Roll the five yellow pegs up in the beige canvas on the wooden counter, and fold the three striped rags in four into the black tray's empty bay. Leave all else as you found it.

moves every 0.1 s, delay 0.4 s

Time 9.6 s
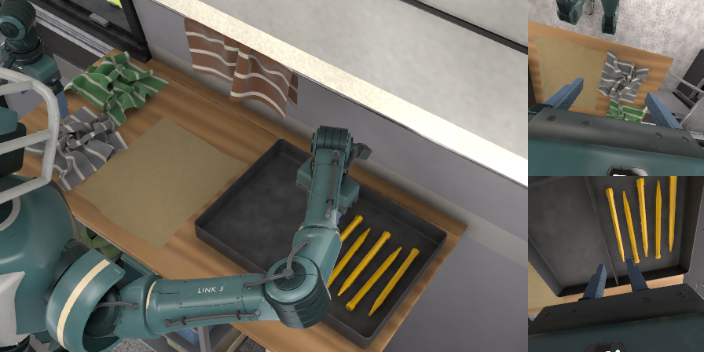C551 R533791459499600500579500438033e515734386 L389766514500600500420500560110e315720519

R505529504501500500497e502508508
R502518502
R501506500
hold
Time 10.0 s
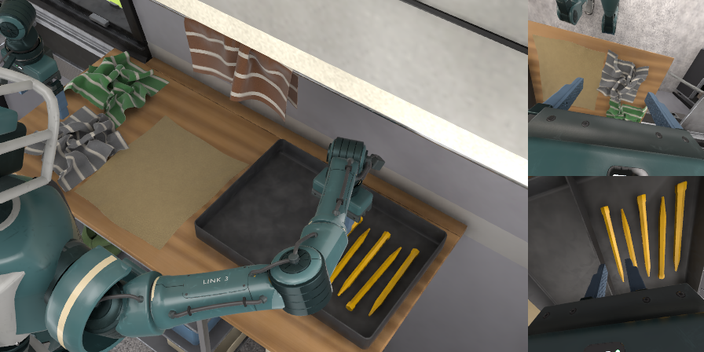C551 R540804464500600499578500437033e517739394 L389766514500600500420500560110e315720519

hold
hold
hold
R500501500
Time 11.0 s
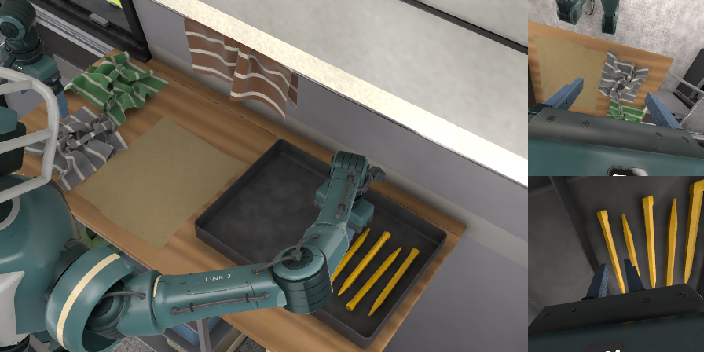C551 R542813465500600500578500437030e517742396 L389766514500600500420500560110e315720520

R500506501
R500505501
R500505500
R500506499e501506499
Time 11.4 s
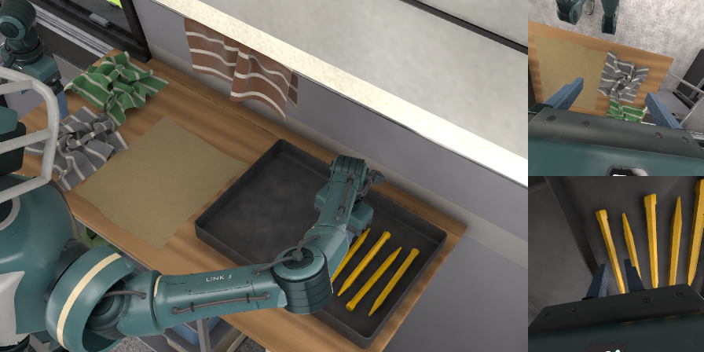C551 R542816465500600500578501437030e518743396 L389766514500600500420500560110e315720520

R500506499e501506499
R499506500e501506500
R499506501
R500506500
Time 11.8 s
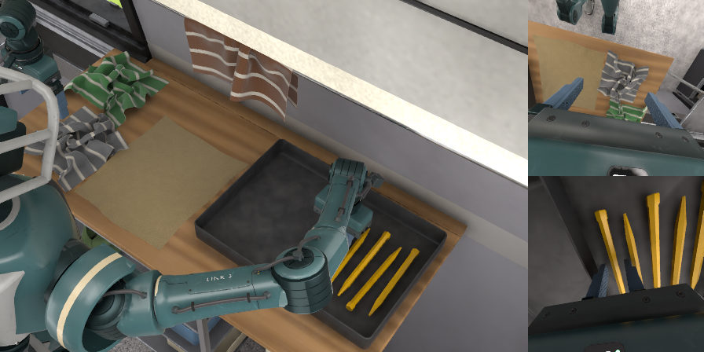C551 R542818465500600500578500437030e518744396 L389766514500600500420500560110e315720520

R501505500
R500505500
R500506500
R500500500
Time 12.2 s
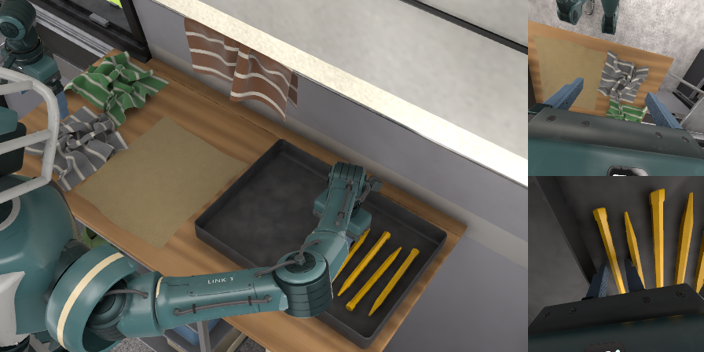C551 R542821465500600500578501437030e518747396 L389766514500600500420500560110e315720519

hold
hold
hold
hold
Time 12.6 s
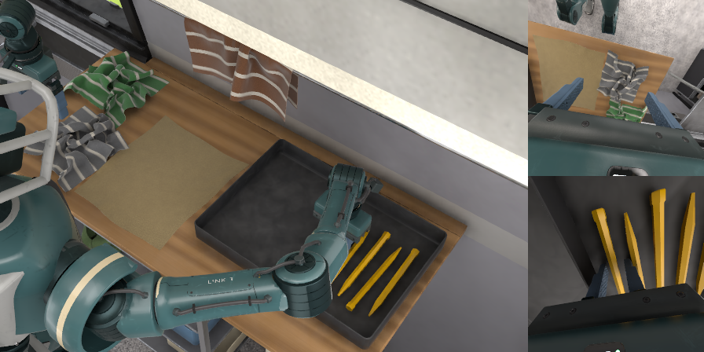C551 R542822465500600500578500437030e518747397 L389766514500600500420500560110e315720519

hold
R500499499499500499495
hold
R499499500500500500495
hold
R500500500500500500495
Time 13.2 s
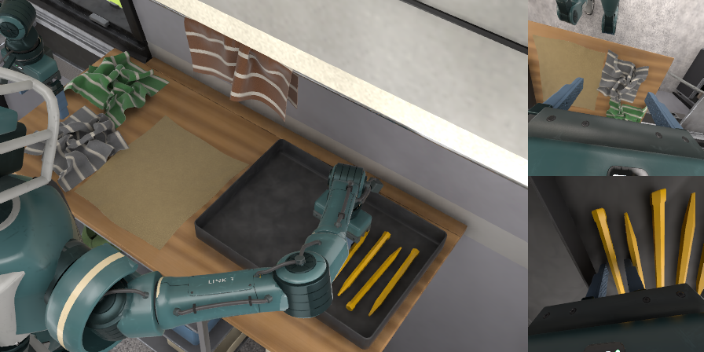C551 R542822465500600500578500437030e518747396 L389766514500600500420500560110e315720519

hold
R500500500500500500495
hold
hold
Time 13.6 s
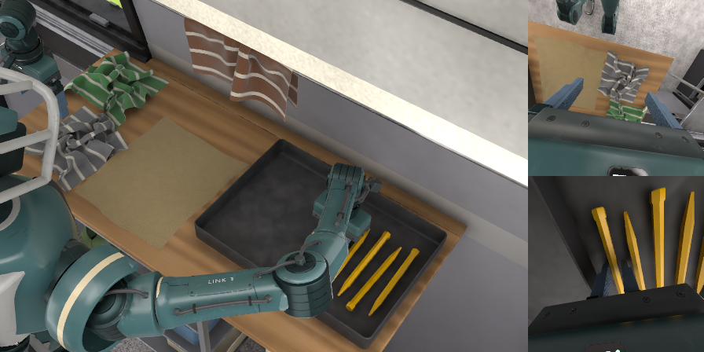C551 R542822465500600500578500437020e518747396 L389766514500600500420500560110e315720519

R500485500
R500471500500499500496
R499467500
R497471500500498500500
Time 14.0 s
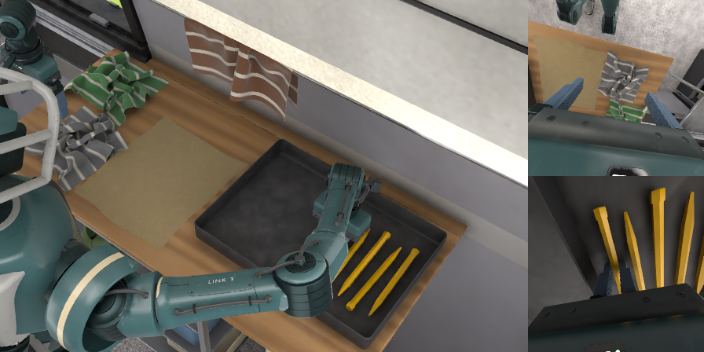C551 R542822465500600500578500437013e518747396 L389766514500600500420500560110e315720519

R493477501500494500500
R489482503500490500500e498490499
R481486507500488500500
R473488511500486500500
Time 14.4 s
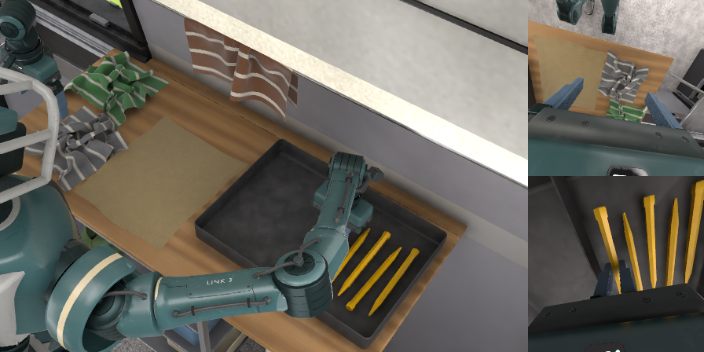C551 R541812464500600500578500438013e518744395 L389766514500600500420500560110e315720519

R468490513500486500500
R465492515500486500500
R465496516500485501500
R466498516500485501500e497493515
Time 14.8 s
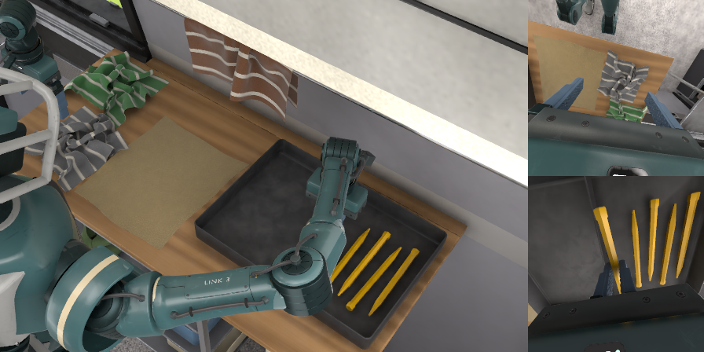C551 R536804466501600500586500449013e517740394 L389766514500600500420500560110e315720519

R467500516500484500500
R466500516500484500500
R466501517500484500500
R466500518500484500500
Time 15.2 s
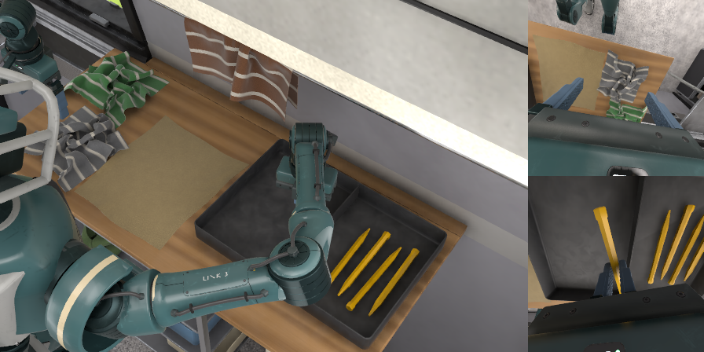C551 R522800472501600500595499469013e516738398 L389766514500600500420500560110e315720519

R465500518500484501500e493495523
R464501518500484501500
R464501519500484500500
R464501519500484500500
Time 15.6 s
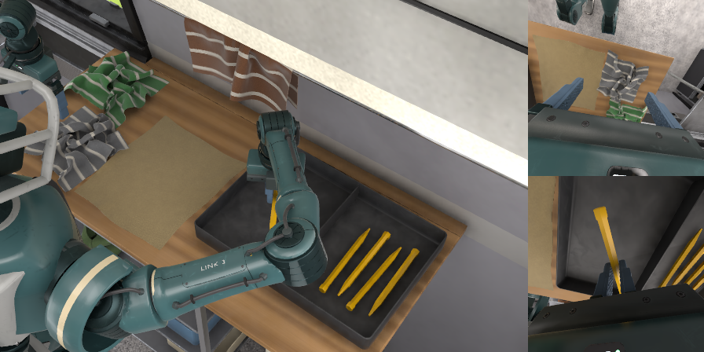C551 R507800479501600500600499493013e515736405 L389766514500600500420500560110e315720519

R465501519500485500500
R465501519501485501500e487497526
R466502518501485501500
R466502518500485500500
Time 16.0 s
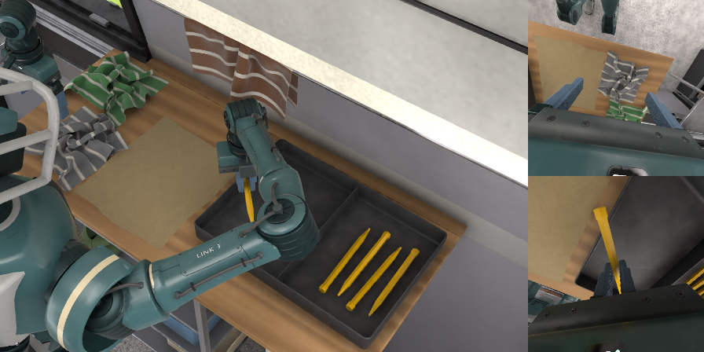C551 R491801487501600500598499518013e511735416 L389766514500600500420500560110e315720519

R467502517500485500500
R468502516500485500500
R470502516501486500500
R471503515501487500500e483500521
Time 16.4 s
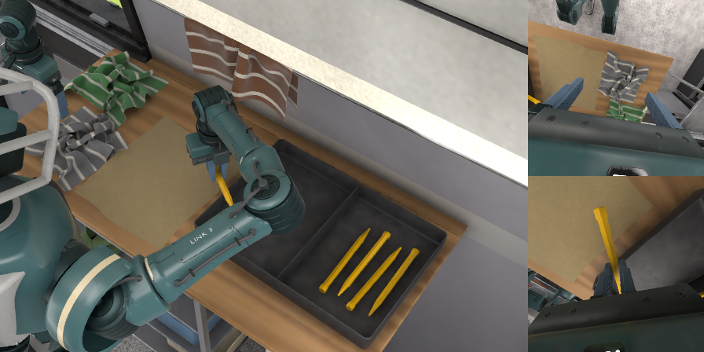C551 R476801496500600500592500540013e506734428 L389766514500600500420500560110e315720519

R472507514500488500500
R473512513500489500500
R475518511500490500500
R476522510500491500500
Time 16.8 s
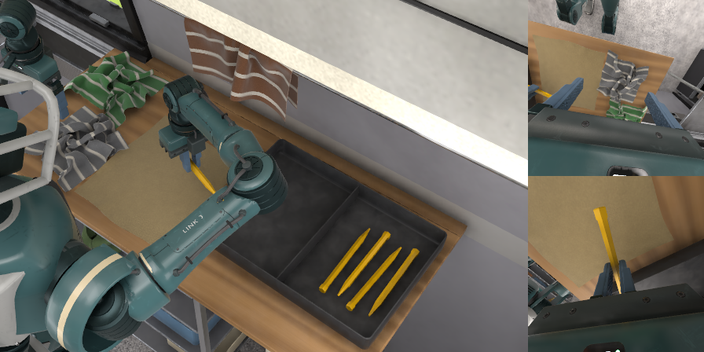C551 R462802503501600500580499559013e499736439 L389766514500600500420500560110e315720519

R478523510501491500500
R481521509501492501500
R489513505
R496505502500499500500
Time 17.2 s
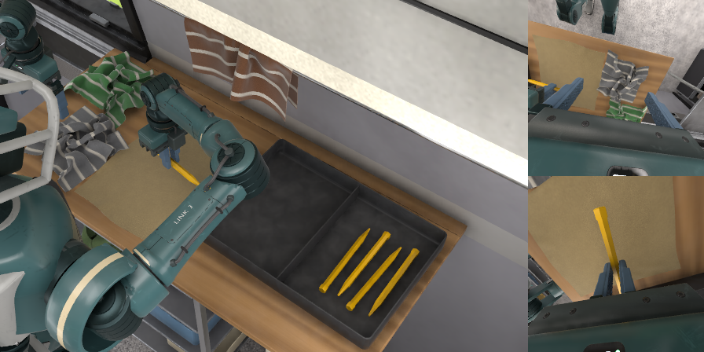C551 R450807509501600500569500572013e492739448 L389766514500600500420500560110e315720519

hold
hold
hold
R500502500
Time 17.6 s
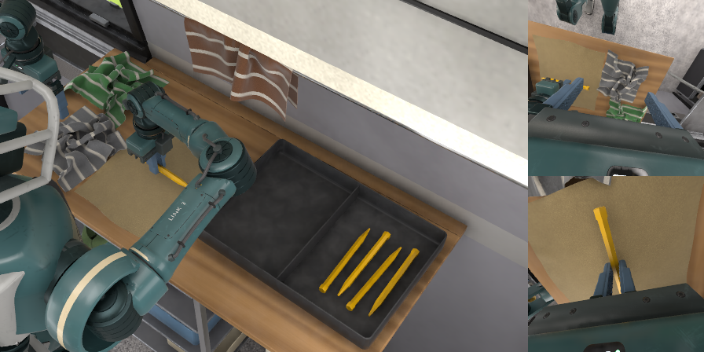C551 R443816512500600501561499579013e487744454 L389766514500600500420500560110e315720519

R500504500e499498500
R500505500
R500505500
R500506500
R500506500
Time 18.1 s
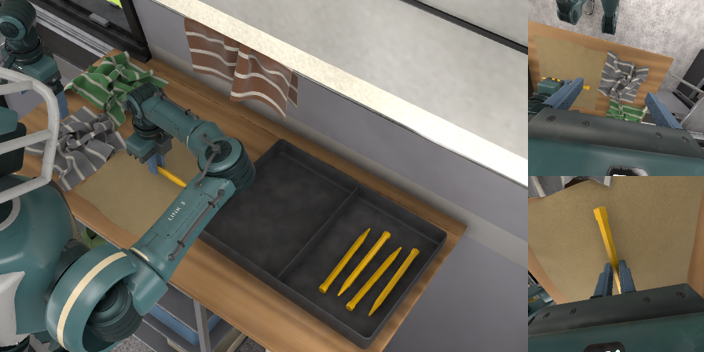C551 R442816512500600501561499579013e486745454 L389766514500600500420500560110e315720519

R500506500
R500506500
R500505500
R500505499
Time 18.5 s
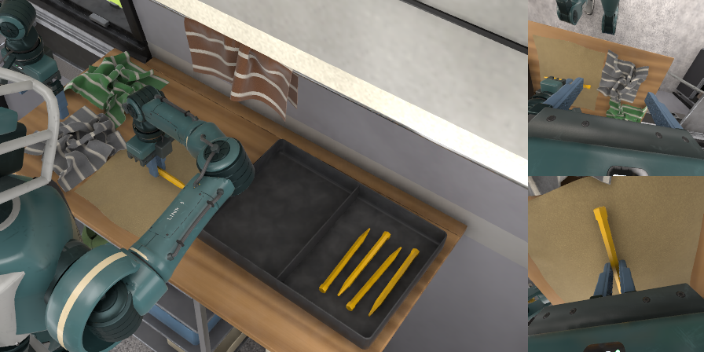C551 R442818512500600500561499579013e486745454 L389766514500600500420500560110e315720519

R500506499
R500506500
R500506500
R500500500
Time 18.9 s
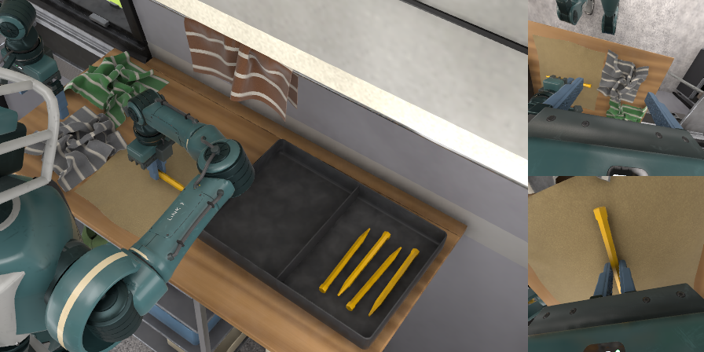C551 R442821512500600501561499579013e486747455 L389766514500600500420500560110e315720519

hold
hold
hold
hold
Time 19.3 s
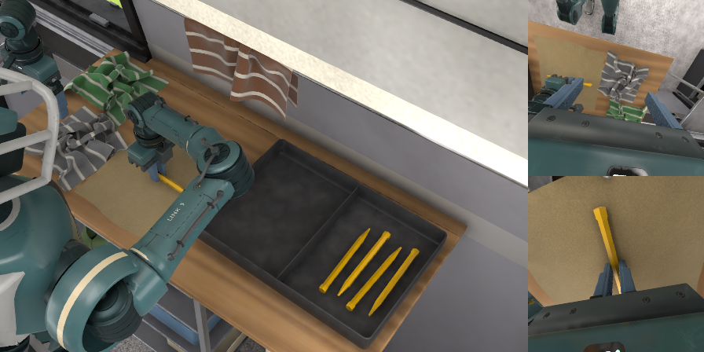C551 R442823512500600501561499579013e486748455 L389766514500600500420500560110e315720519

hold
R500500500500500500511
hold
hold
hold
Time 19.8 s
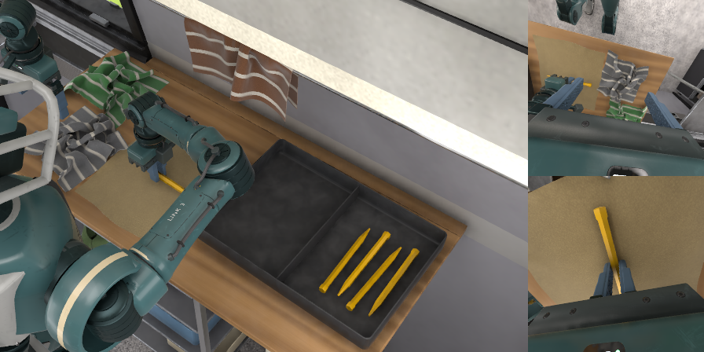C551 R442823512500600501561499579013e486748455 L389766514500600500420500560110e315720519

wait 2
R501488500
R502476499500500500503
R504473497499502500500
R508476496499506500500
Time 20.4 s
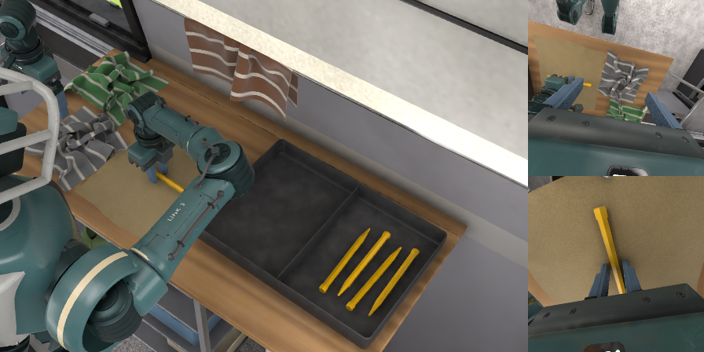C551 R442823512500600501561499579024e486748455 L389766514500600500420500560110e315720519

R516478493500509501500
R524479490500511500500e516485482
R531481487500513500500e519485478
R535484484500513500500e522488474
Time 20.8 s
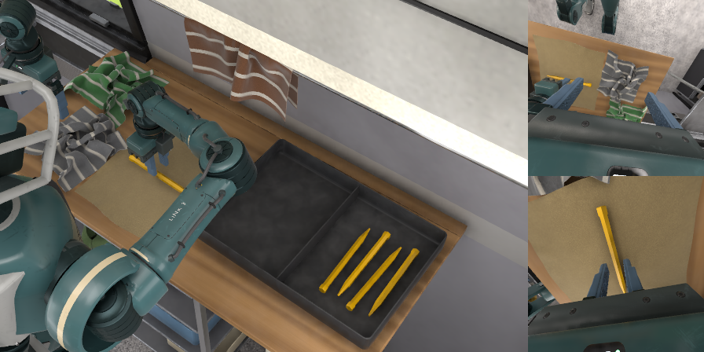C551 R444814511500600500563500578027e487744453 L389766514500600500420500560110e315720519

R537490483500513500500e522493473
R537495483499514500500e520497474
R536498482499514500500e519498474
R536499481500514500500e518499473
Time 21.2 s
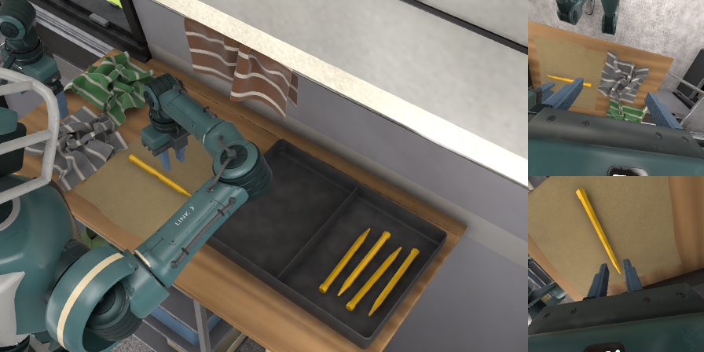C551 R455805507500600501576500565027e494738446 L389766514500600500420500560110e315720519

R538500481500514500500e517500472
R539500480499515500500e516501471
R540500478499515500500e515501470
R541500478500515500500e514502468
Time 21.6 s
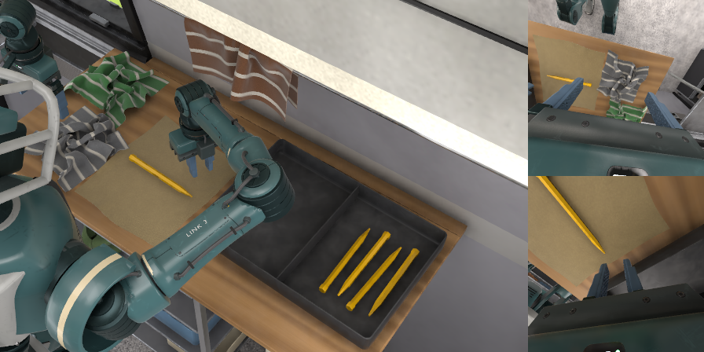C551 R471803499500600500588500548027e503736434 L389766514500600500420500560110e315720519

R542500477500515499500e512503469
R542501477500515499500e510503470
R542500477500515500500e508503471
R542500477500515500500e507505472
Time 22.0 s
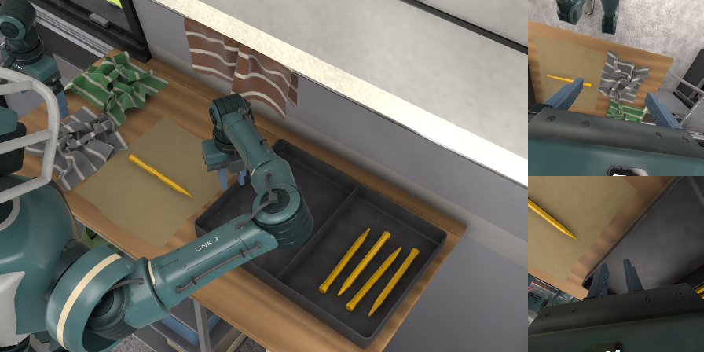C551 R488802489499600500596501527027e510736421 L389766514500600500420500560110e315720519

R541500477499515500500e505504474
R540500477499515500500
R539500479500515499500
R538500479500514499500
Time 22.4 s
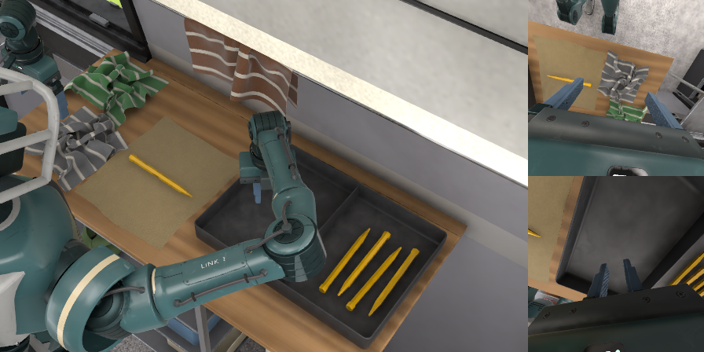C551 R506802479499600501600501505027e515737407 L389766514500600500420500560110e315720519

R537500480500514500500
R535500482500514500500e501503488
R533500483499513499500e500500491
R531500484499512499500e500501493
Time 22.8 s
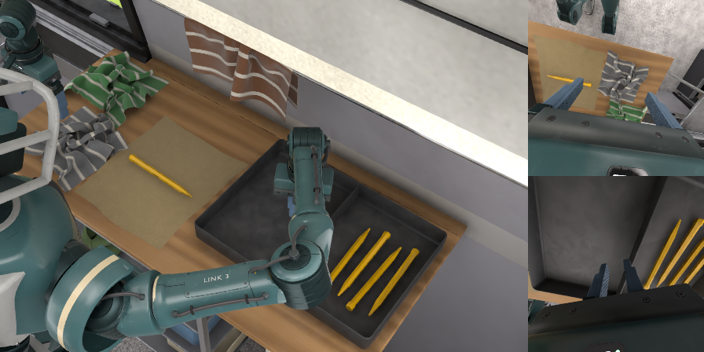C551 R524802470500600500598500482027e517740396 L389766514500600500420500560110e315720519

R529502486500512500500e500503494
R527505487500512500500e501504498
R525512488500511499500e501505499
R522519489500510499500
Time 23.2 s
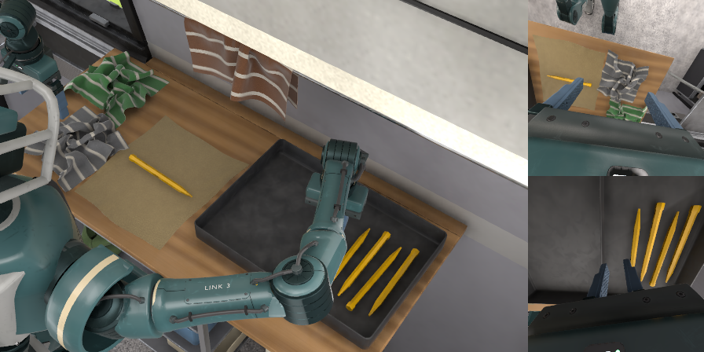C551 R539802462500600500593500462027e517741391 L389766514500600500420500560110e315720519

R520522491500509500500
R518521493500508500500
R511513496500505500500
hold
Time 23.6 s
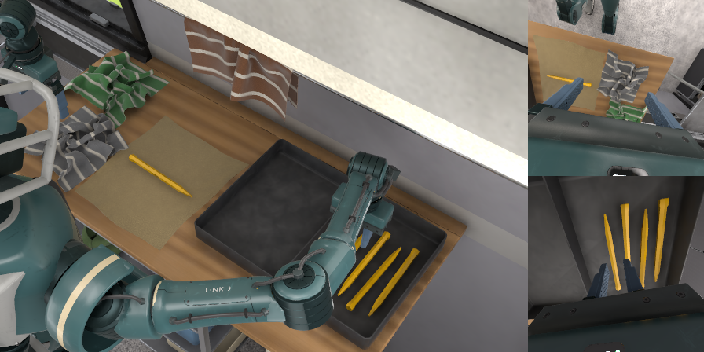C551 R550806456500600500585500447027e517743389 L389766514500600500420500560110e315720519

hold
hold
R500505500
R499510500
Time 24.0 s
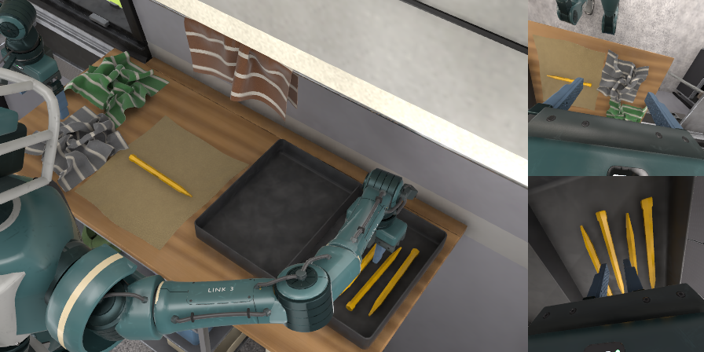C551 R556813453499600500579501439027e518747390 L390766514500600500420500560110e315720519

R499514500
R499515501
R500514501
R500511501
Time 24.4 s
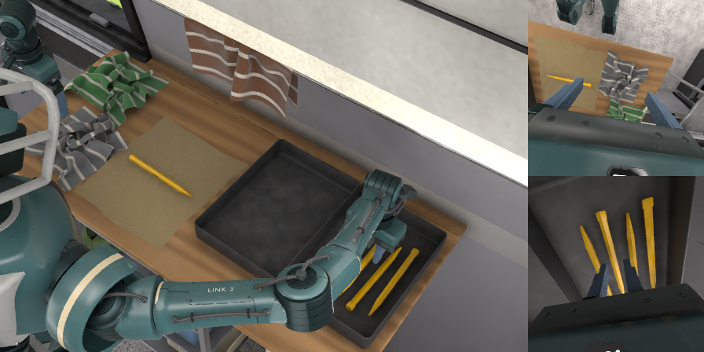C551 R556815454500600500579500439027e518747390 L389766514500600500420500560110e315720519

R500506500
hold
hold
hold
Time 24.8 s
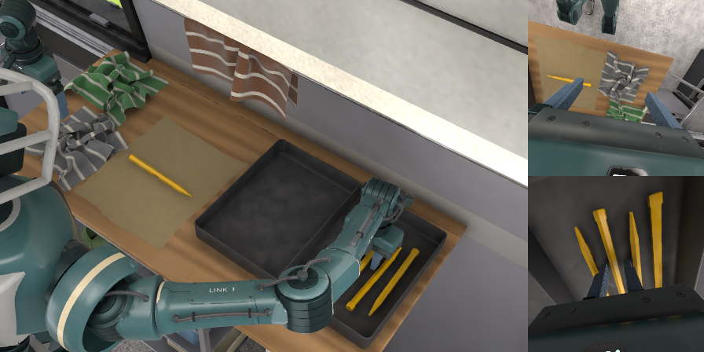C551 R556820454500600500579500439027e518749391 L389766514500600500420500560110e315720519

R499500500500500500495
hold
R500500500500500500495
R501500500500500500495
hold
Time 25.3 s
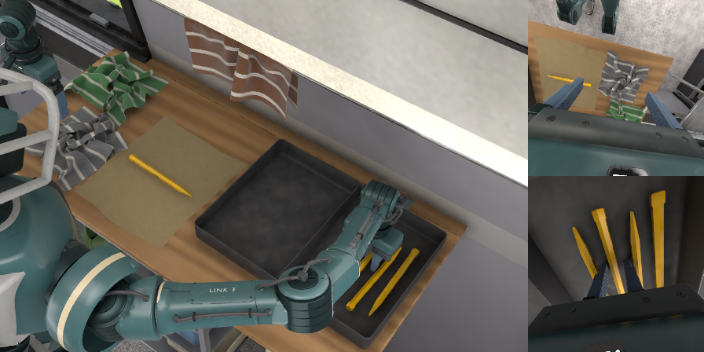C551 R556822454500600500579500439027e519750391 L389766514500600500420500560110e315720519

R500500500500500500495
hold
R500500500500500500496
hold
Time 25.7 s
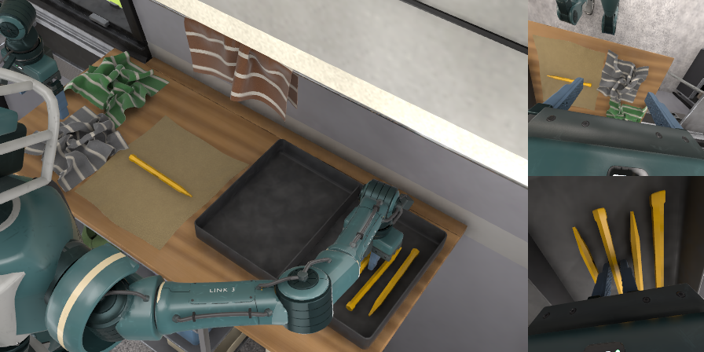C551 R556822454500600500579500439017e519750391 L389766514500600500420500560110e315720519

R500500500500500500496
R500500500500500500504
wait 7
R499486500
R499472500e498486496
R499467500
R498471500500499500500
R494477502500496500500
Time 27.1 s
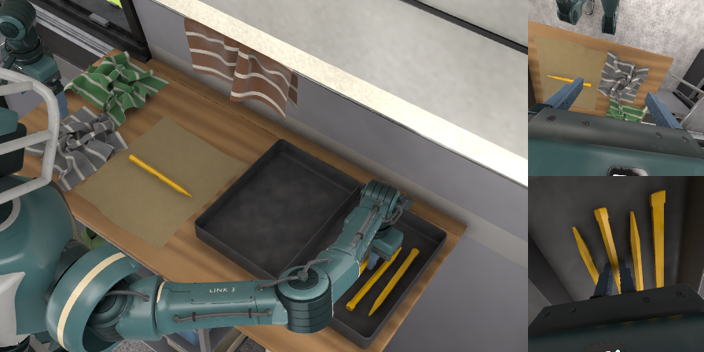C551 R556822454500600500579500439013e519750391 L389766514500600500420500560110e315720519

R489482504500492500500
R481485509500489500500
R473487513500487500500
R466490516499486500500
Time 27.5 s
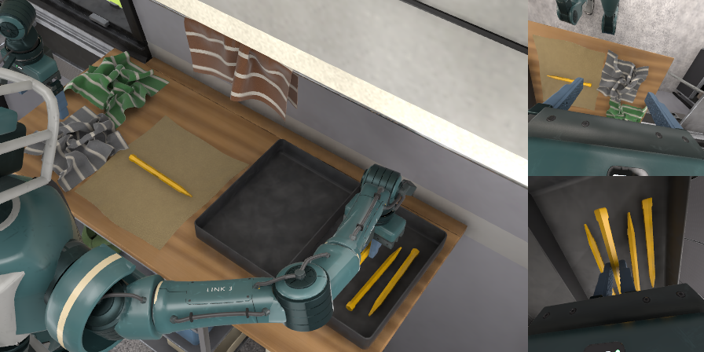C551 R555809454500600500579500439013e518745389 L389766514500600500420500560110e315720519

R463492518500486500500e499493506
R462495518500486501500e498491507
R463498517500486501500
R462500517500485500500
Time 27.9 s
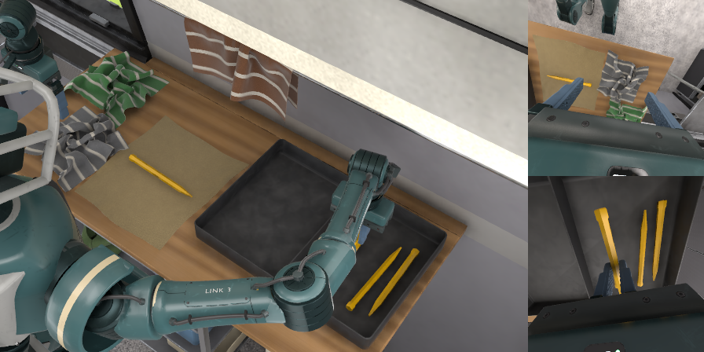C551 R547802457500600500588500452013e517742388 L389766514500600500420500560110e315720519

R461500517500485500500
R460500518500485501500
R458501518500485501500e497493518
R457501519500485500500
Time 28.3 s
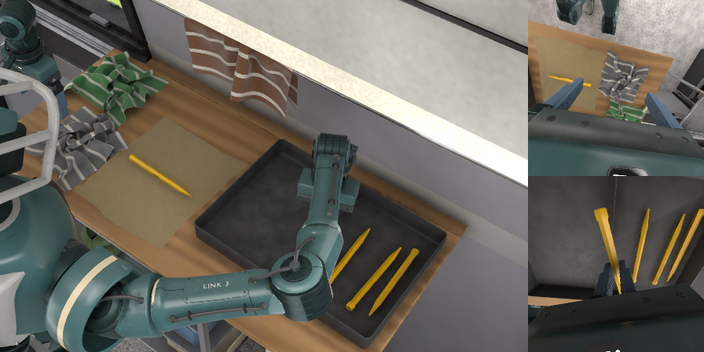C551 R533800464500600500595500469013e517739392 L389766514500600500420500560110e315720519

R456500519501485500500
R455500519500484501500
R455501519500484501500
R456501520500485501500e491494529
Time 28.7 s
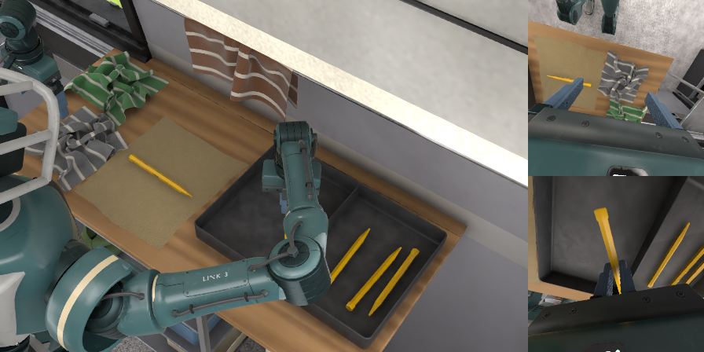C551 R514800473500600500600500495013e516738398 L390766514500600500420500560110e315720519

R456501519500485500500e489494530
R457501518500485500500e488497531
R458502518501485501500e487498530
R460502518501485501500
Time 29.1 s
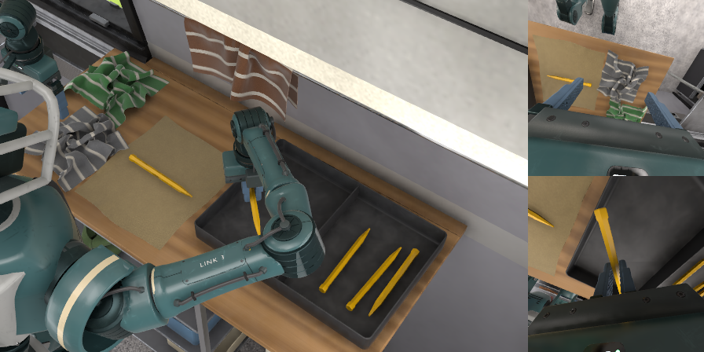C551 R494800481500600500598500519013e514736409 L390766514500600500420500560110e315720519

R461502517500486500500
R463502516500486500500
R465502515500486500500
R468502514500487500500e482500524
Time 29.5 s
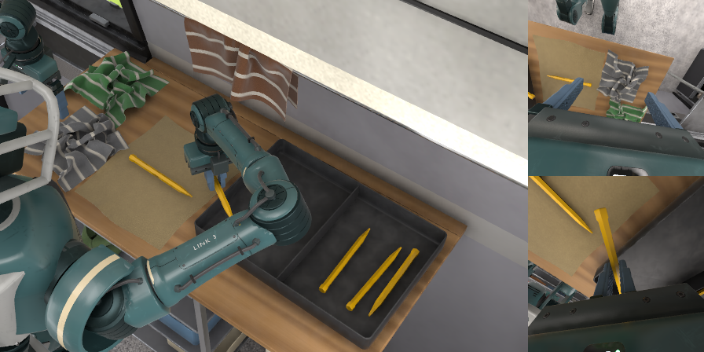C551 R475801489500600500591500541013e508734423 L389766514500600500420500560110e315720519

R470503513501488500500e482500522
R473507512501489501500e484504520
R475514511500491501500e485508519
R477520510500492500500
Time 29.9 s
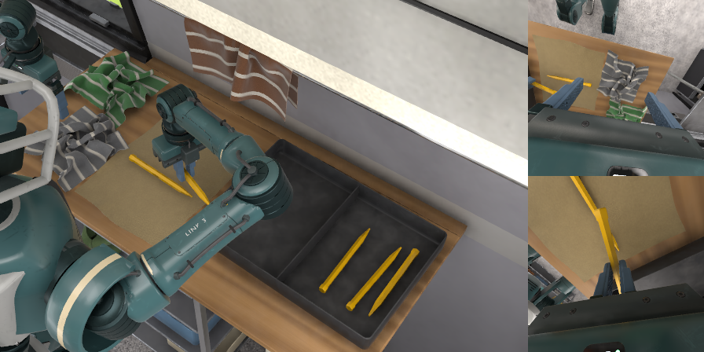C551 R459802496500600499580500560013e501735436 L389766514500600500420500560110e315720519

R479524509500492500500
R481525508500493500500
R484523507501494500500
R491513504
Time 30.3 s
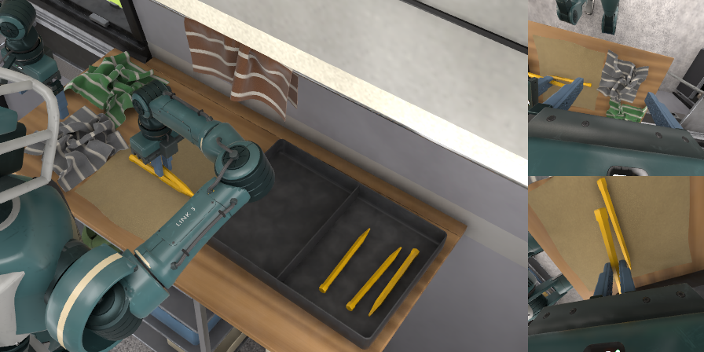C551 R447806502500600500569500572013e494736445 L390766514500600500420500560110e315720519

R497504501
hold
hold
R500503500
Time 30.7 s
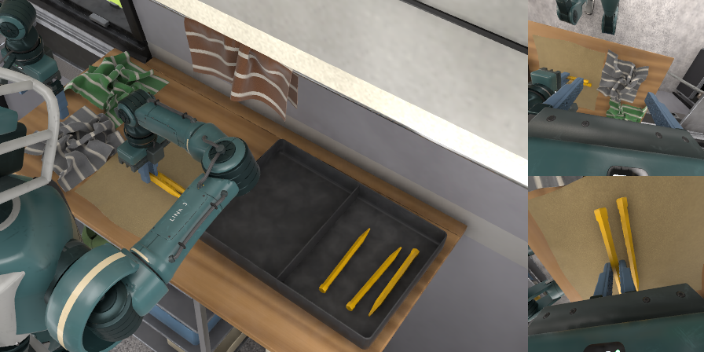C551 R439815505500600499562500578013e488743452 L389766514500600500420500560110e315720519

R500506500
R500509500
R500510500
R500509500
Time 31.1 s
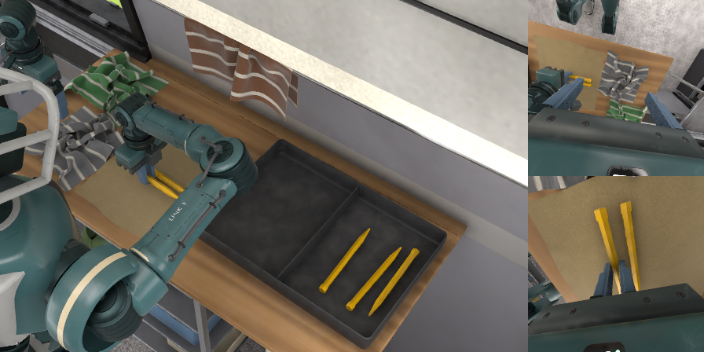C551 R438817506500600500561500580013e487743453 L389766514500600500420500560110e315720519

R500507500
hold
R500501500
hold
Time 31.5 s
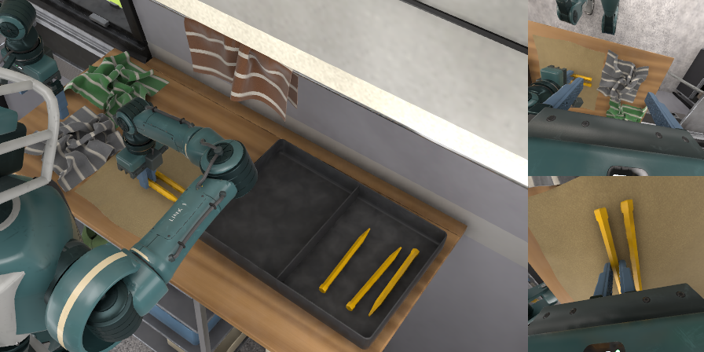C551 R438821506500600500561500579013e487746453 L389766514500600500420500560110e315720519

hold
R500500500500500500510
R500500500500500500508
hold
hold
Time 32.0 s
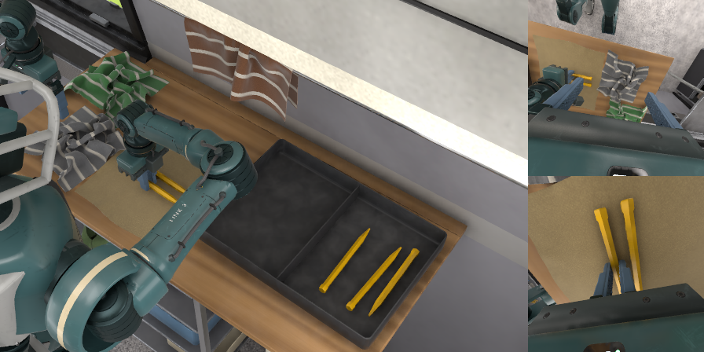C551 R438823506500600500561500579013e487747454 L389766514500600500420500560110e315720519

hold
hold
R501487500500500500504e500490498
R502474499500500500505e501483496
